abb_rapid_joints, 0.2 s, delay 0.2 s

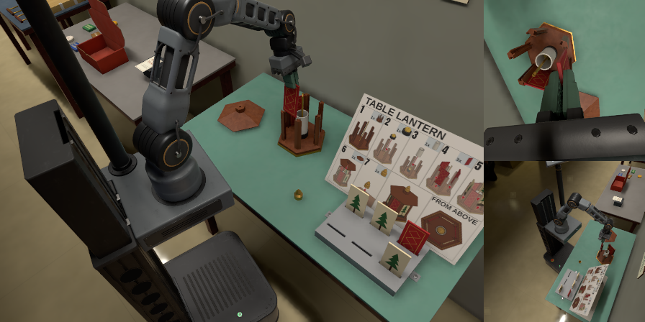R joints -16 24 100 -17 59 -77, 511 81 1084, 5 -25 -97, -98 -21 0, 3. Torso joints 585. Base. Camera -14 -669 1754, 26 62 -74, 86 -49 -11
MoveAbsJ [-16.2,23.7,99.8,-17.5,59.0,-76.6], vmax, fine, tool0;
g_MoveTo 3.0;
Set_torso [585.1];
Set_base [0.0,0.0,0.0];

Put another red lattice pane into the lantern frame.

MoveAbsJ [-15.9,24.1,100.6,-17.5,57.2,-77.0], vmax, fine, tool0;
g_MoveTo 0.1;
Set_base [0.1,0.0,0.0];
